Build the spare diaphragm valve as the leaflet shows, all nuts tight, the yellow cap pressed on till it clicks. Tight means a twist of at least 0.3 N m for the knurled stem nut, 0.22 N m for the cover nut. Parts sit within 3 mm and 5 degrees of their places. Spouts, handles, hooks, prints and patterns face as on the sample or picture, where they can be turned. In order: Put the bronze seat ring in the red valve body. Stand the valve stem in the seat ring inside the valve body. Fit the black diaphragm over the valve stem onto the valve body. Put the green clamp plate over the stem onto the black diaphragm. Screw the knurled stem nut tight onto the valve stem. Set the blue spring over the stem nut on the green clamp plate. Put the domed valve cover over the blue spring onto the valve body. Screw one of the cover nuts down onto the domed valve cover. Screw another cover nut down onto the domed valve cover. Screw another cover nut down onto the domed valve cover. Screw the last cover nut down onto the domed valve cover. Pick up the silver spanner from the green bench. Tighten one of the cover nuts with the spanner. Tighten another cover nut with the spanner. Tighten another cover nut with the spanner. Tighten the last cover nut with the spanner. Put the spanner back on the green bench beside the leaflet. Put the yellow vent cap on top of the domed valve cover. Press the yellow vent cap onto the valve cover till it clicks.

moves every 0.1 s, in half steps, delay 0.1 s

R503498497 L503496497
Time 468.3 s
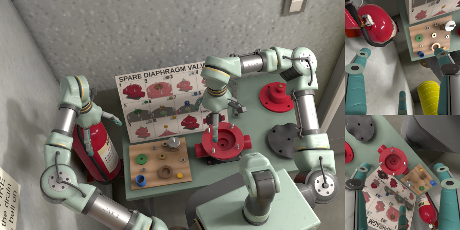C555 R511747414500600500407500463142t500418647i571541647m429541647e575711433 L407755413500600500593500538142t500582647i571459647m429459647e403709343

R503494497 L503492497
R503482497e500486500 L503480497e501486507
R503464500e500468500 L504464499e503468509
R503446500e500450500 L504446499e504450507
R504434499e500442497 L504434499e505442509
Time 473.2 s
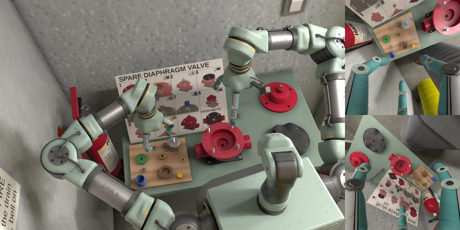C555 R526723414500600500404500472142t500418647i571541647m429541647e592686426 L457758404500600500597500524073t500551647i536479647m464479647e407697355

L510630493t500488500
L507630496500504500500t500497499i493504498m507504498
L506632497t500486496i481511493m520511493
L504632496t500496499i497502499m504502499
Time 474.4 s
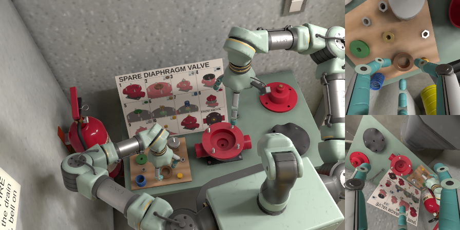C555 R526723414500600500404500472142t500418647i571541647m429541647e592686426 L459812403500600500598500522058t500537647i532481647m468481647e406731362

hold
hold
L503494497
hold
L504494499
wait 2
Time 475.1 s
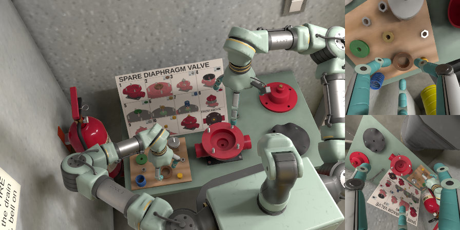C555 R526723414500600500404500472142t500418647i571541647m429541647e592686426 L459812403500600500598500522058t500537647i532481647m468481647e406731362

L503512497
L504528496
L504538496
L503532497
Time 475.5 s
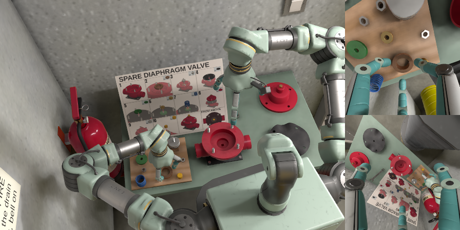C555 R526723414500600500404500472142t500418647i571541647m429541647e592686426 L459815403500600500598500522058t500537647i532481647m468481647e406732362

L504518499
hold
hold
hold
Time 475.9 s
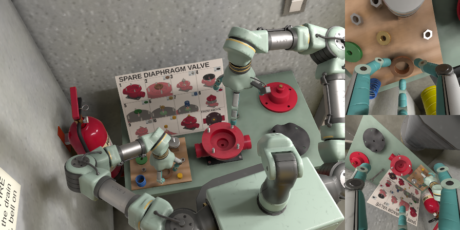C555 R526723414500600500404500472142t500418647i571541647m429541647e592686426 L460818403500600500598500522058t500537647i532481647m468481647e407735363

Lt500496500i496502500m504502500
Lt500495500
Lt500495500i496503500m504503500
Lt500495500i501500500m504503500
L500498497t500499500i501499500m504503500
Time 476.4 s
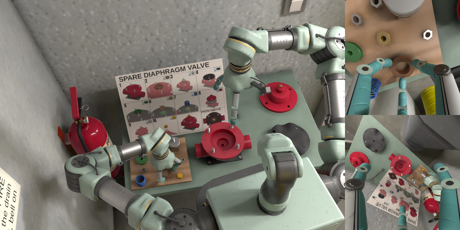C555 R526723414500600500404500472142t500418647i571541647m429541647e592686426 L460818403500600500598500522050t500532647i530483647m472484647e407735363

Lt500499500i499501500m501500500
Lt500493498i491505497m507504497
L501498499
hold
hold
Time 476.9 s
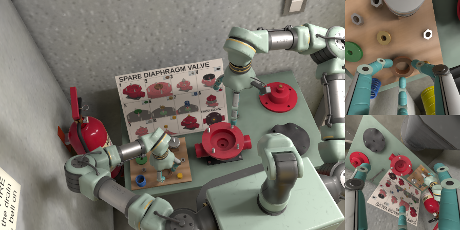C555 R527723414500600500404500472142t500418647i571541647m429541647e592686426 L459818402500600500598500522046t500531647i528484646m474485646e407735363

Li494503499m505503499
L501498499t500496499i494504499m506503499
Lt500496499i493504498m507504498
Lt500496499i492505498m508504498
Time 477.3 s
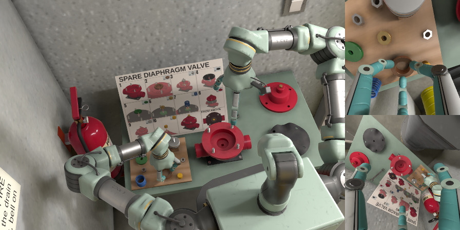C555 R527723414500600500404500472142t500418647i571541647m429541647e592686426 L459818403500600500598500522039t500526645i525486646m476487646e407735363

Lt500494498i491505497m509505497
Li489505496m511505496
Lt500492497i488506495m512506495
Li487507495m513506495
Lt500491496i486507494m514507494
R504500499t500504500i497498500m503498500 L501498499t500490496i485508494m515508494
R514512503498502507500t500512500i490494500m510494500 L501488499t500489496i484508493m516508493
R529530511497502514500t500512500i490494500m510494500 L501472499t500488495i483509492m517509492
R552556520494504525500t500509499i491495499m509495499 L504438499t500487495i482510492m518509492
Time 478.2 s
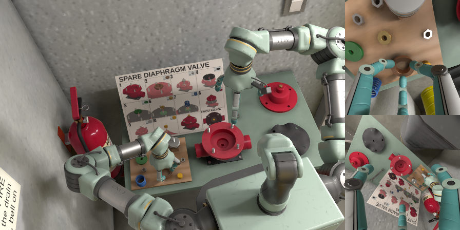C555 R527724414499600499404498472131t500427647i564537647m436537647e592687427 L459817402500600500598500522039t500527645i525486646m476487646e407735363

R571576529491506534500t500506500i491495500m509495500 L508406500t500486495i481510492m519510491
R585592535489508541500t500505500i490494500m510494500 L514378503t500486494i480510491m520510490
R591596535489510544500t500505500i490494500m510494500 L522368506
R588598535490510545500t500507500i490494500m510494500 L545376515
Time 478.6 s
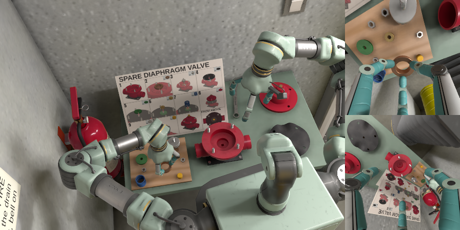C555 R538737419478597494405478476107t500435647i552530647m448530647e611705430 L460802403500600500598500522039t500526645i525486646m476487646e406727362

R587598533492510544500t500508500i490494500m510494500 L569398523
R585598535492508544500t500508500i490494500m510494500 L597436535500502500500
R585598535492508544500t500508500i490494500m510494500 L615468542
R584598536492508544500t500508500i489494500m511494500 L625490547
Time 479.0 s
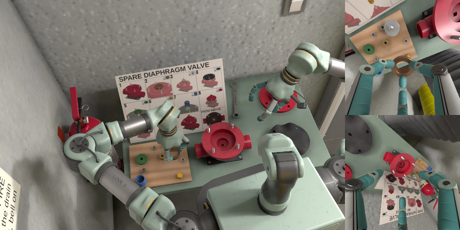C555 R553755426453588491414452483082t500445647i540523647m460523647e639730419 L473786408500600500598500521039t500526645i525486646m476487646e412716369

R581594533492510541500t500509500i489494500m511494500 L628498547
R567578527496508534500t500511500i489494500m511494500 L628498547500502500500
R549558520498506524500t500512500i489494500m511494500 L628498547
R525532509500504514500t500512500i495497500m506496500 L625498547
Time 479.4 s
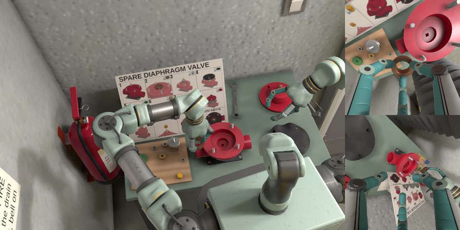C555 R566770432433574490427432490055t500457647i527516647m473516647e659740398 L495785417499600500598501521039t500526645i525486646m476487646e429716386

Rt500512500i495497500m505497500 L619500544
Rt500513500i496498500m504498500 L597504535
Rt500503499i494497498m506497498 L572506526
Rt500512495i482489491m518490491 L538506511
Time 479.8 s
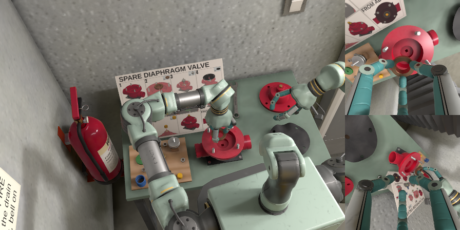C555 R568773433430570491430429491034t500473647i521512647m479512647e663740393 L515786424499600500598501520039t500526645i525486646m476487646e449717398

Rt500503499i497498499m503498499
Rt500512497i489494495m511494495
Rt500497502i509505504m491505504 L497496497
Rt500498502 L499496499
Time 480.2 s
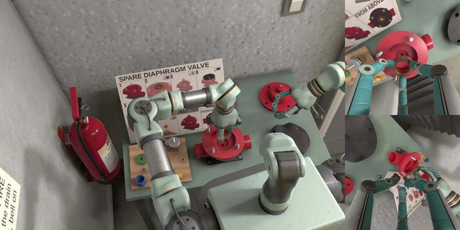C555 R568773433430571491430429491012t500481644i510506642m490506642e663740393 L518787426499600500598501520039t500526645i525486646m476487646e454718400

hold
Rt500499501
R499496496
R497494494 L496498496
hold
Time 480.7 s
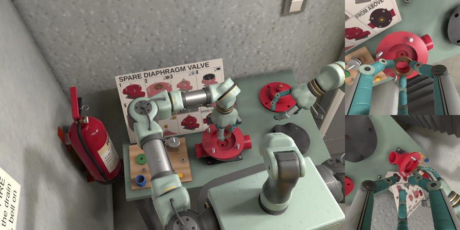C555 R568773433430571491430429491029t500477646i519511646m481511646e663740393 L519787426500600500598500520039t500526645i525486646m476487646e454718400

hold
hold
hold
L497506497
L497518497
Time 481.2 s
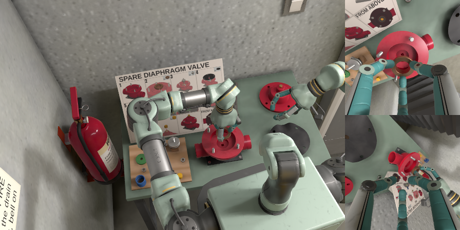C555 R568773432430571491430429491029t500477646i520511646m481511646e663740393 L518787426500600500598500520039t500526645i525486646m476487646e454718399

L496540496
L496554496
L494560494
L497552497
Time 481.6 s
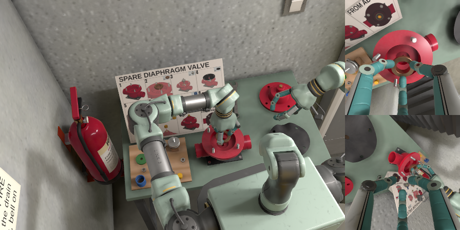C555 R568773432430571491430429491029t500477646i520511646m481511646e663740393 L518795425499600500598501520039t500526645i525486646m476487646e454722400

L497538497
L499526499
L499520496
L500516497
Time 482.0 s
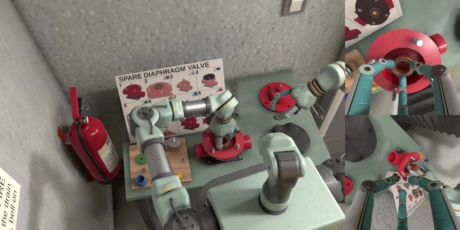C555 R568773432430571491430429491029t500477646i520511646m481511646e663740393 L517802425500600500598500520039t500526645i525486646m476487646e454728400

L499516496
L497518497
L497522497
L497524497
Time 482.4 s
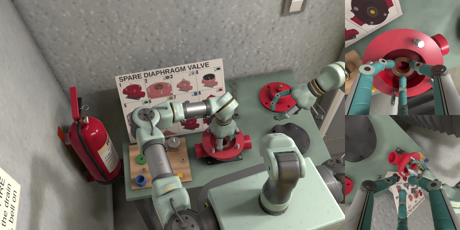C555 R568772432430571491430429491029t500477646i520511646m481511646e663740393 L518804425499600501598500520039t500526645i525486646m476487646e454729400

L497524497
hold
hold
hold
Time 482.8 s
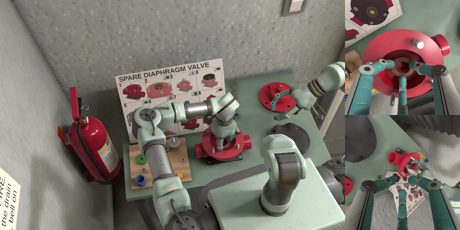C555 R568772432430571491430429491029t500477646i520511646m481511646e662740393 L518804425498600501598501520038t500526645i525486646m476487646e455729400

hold
L499498499500500500500
hold
hold
hold
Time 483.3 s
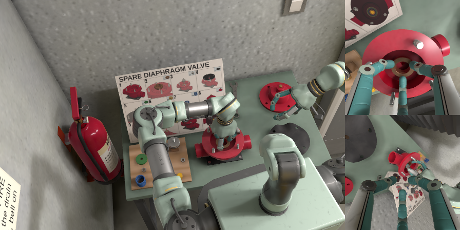C555 R568773433430571491430429491029t500477646i520511646m481511646e662740393 L518804426497600501598502520039t500526645i525485646m476487646e456729400

L499496496500500500500
hold
hold
hold
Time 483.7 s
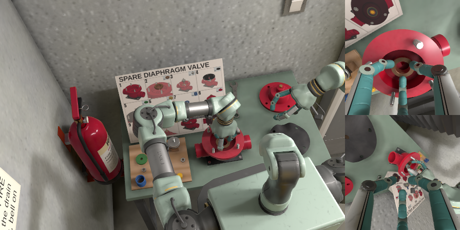C555 R568773432430571491430429491029t500477646i520511646m481511646e663740393 L518804426497600501598503520039t500526645i525486646m476487646e456729400

Lt500487495i481511491m519511491
Lt500493497i487507494m513507494
Lt500503500i499501499m501500499
Lt500510501i506496500m493495500
Lt500511502i507495501m492494501
Lt500508501i508495501m491494501
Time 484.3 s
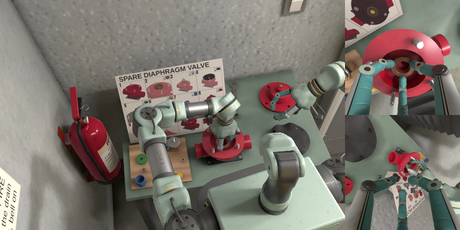C555 R568773432430571491430429491029t500477646i520511646m481511646e663740393 L518804425497600501598503520041t500529645i526486646m476486645e456729400

L497500497t500502501i506496501m491495502
Li505497501m492495502
R497498497 Li505497501m492496502
L494496497500500494500m492496501
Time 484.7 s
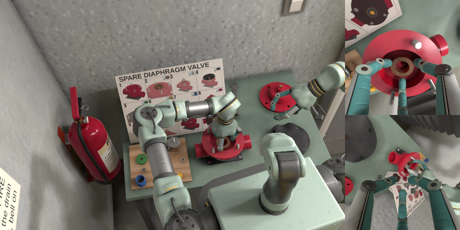C555 R568773432430571491430429491029t500477646i520511646m481511646e663740393 L518804426497600500598503520054t500536647i530482646m471483646e456728400

L492484497i506498501
L492450497m492496501
L489420497499494499500t500500499i505498500
L480414500500472500500i500500499m499499500
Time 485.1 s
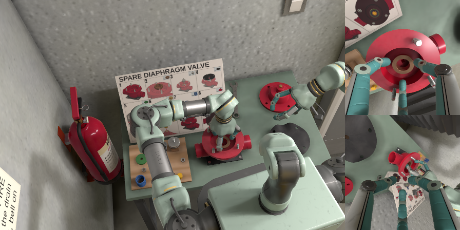C555 R567773432430571491430429491029t500477646i520511646m481511646e663740393 L517800425500600500598500520062t500536647i534480647m464480647e454727400

L466432499500446500500i497501500m504502500
L446462502500426500500i497502500m505503499
L431480505500418500500
L422492508500416500500
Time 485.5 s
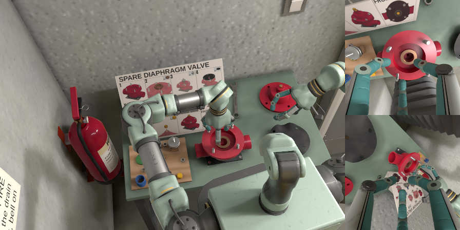C555 R568773432430571491430429491029t500477646i520511646m481511646e663740393 L511789426500600500587500550058t500536646i533481647m467481647e449720398

L421496507500416500500i499500500
L422498505500416500500m501500500
L422498505500416500500
L422498505500416500500
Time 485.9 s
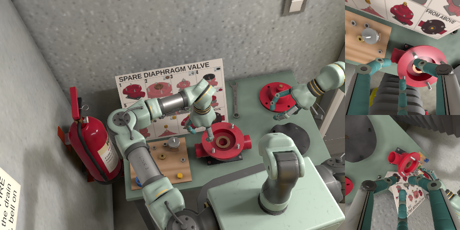C555 R567773432430571491430429491029t500477646i520511646m481511646e663740393 L499788427500600500556500583057t500536646i532482647m468482646e438722393

L421498507500414500500
L421498507500414500500e454522469
L422498505500416500500e458522468
L422502505500416500500e458524468
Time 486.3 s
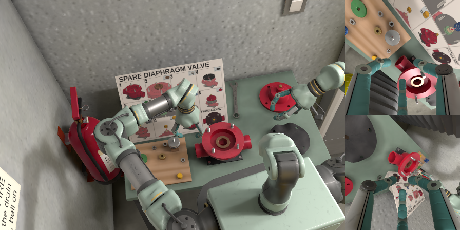C555 R568773432430571491430429491029t500477646i520511646m481511646e663740393 L484788429500600500502500600057t500536646i532482647m468482646e429725387

Re496500504 L425508505500416500500e464524471
L433526505500416500500
L445538503500422500500
L463552499500440503500
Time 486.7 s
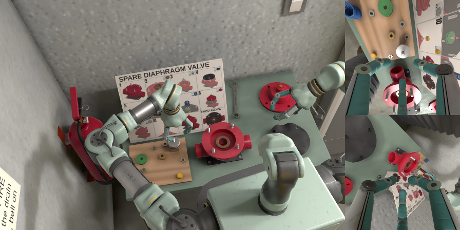C555 R567772432430571491430429491029t500477646i520511646m481511646e663740393 L472791430501600500453500588057t500536646i532482647m468482646e422729381

L480548500501462501500
L493530498500482500500
hold
hold
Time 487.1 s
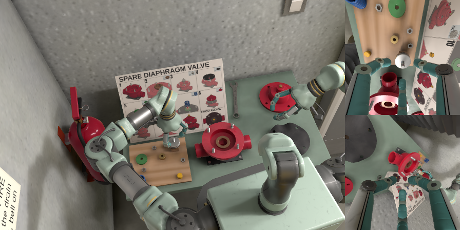C555 R567773432430571491430429491029t500477646i520511646m481511646e663740393 L468798431500600500434500575057t500536646i532482647m468482646e420736379

hold
hold
hold
L497498497
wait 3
L501512499
L503528500
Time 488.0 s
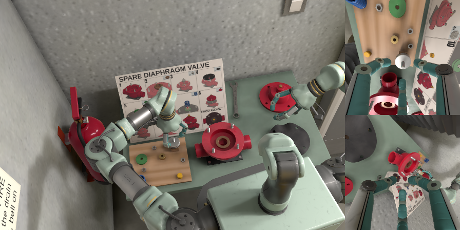C555 R568773432430571491430429491029t500477646i520511646m481511646e663740393 L468799430500600500434501575057t500536646i532482647m468482646e420736379

L504548499
L503556497
L500550497
L500534497
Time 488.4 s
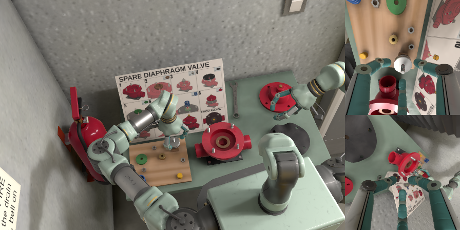C555 R568773432430571491430429491029t500477646i520511646m481511646e663740393 L469806431500600499434501575057t500536646i532482647m468482646e421740379

L500516497
hold
hold
hold
